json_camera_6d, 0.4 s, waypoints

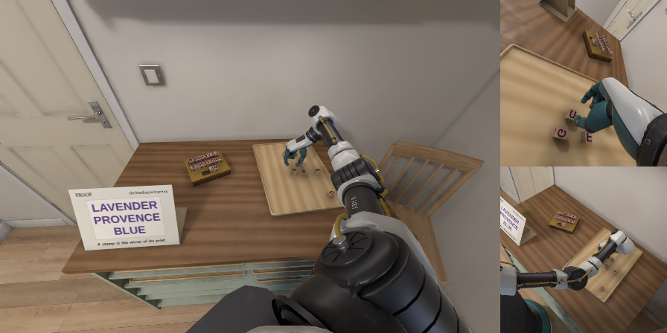R 191 -13 821, -2 78 62, -100 -7 5, 17, tips 15 25 124, 15 70 125, 6 43 74, -10 41 66, -22 39 60. Base. Head -40 42. Camera 1470, 1 -72 -69
{"arm": {"position": [0.191, -0.013, 0.821], "rotation": [-0.079, 0.619, -0.782, -0.997, -0.068, 0.047], "gripper": 0.017, "thumb": [0.015, 0.025, 0.124], "index": [0.015, 0.070, 0.125], "middle": [0.006, 0.043, 0.074], "ring": [-0.010, 0.041, 0.066], "little": [-0.022, 0.039, 0.060]}, "base": [0.000, 0.000, 0.000], "head": [-0.698, 0.740]}

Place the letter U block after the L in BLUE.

{"arm": {"position": [0.201, -0.011, 0.824], "rotation": [-0.044, 0.626, -0.778, -0.999, -0.038, 0.027], "gripper": 0.016, "thumb": [0.015, 0.024, 0.124], "index": [0.015, 0.069, 0.125], "middle": [0.006, 0.043, 0.074], "ring": [-0.010, 0.041, 0.066], "little": [-0.021, 0.039, 0.060]}, "base": [0.000, 0.000, 0.000], "head": [-0.695, 0.739]}
